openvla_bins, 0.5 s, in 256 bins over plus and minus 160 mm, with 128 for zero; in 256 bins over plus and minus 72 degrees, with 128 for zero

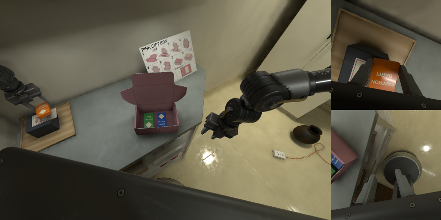R 192 107 549, -20 50 84, 90 43 -5, 40. L -678 -30 669, -6 49 87, 76 -54 36, 56. Base. Head 11 54. Camera 652, 0 -58 -81

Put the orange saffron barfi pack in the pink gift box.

128 128 128 128 128 128 92 224 118 137 131 117 112 106 128 128 128 128 128
